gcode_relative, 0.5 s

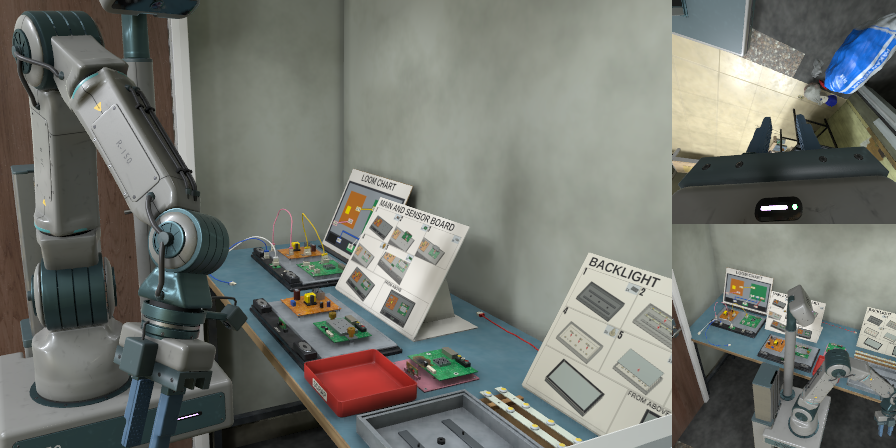R 455 21 1041, 14 -31 -94, 91 40 0, 35. Base. Camera 1095 -90 1431, -85 47 -23, 48 88 0

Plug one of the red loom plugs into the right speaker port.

G91 G1 X-0.1 Y0.9 Z-0.1
M100 (base) 24.1 1.8 8.7
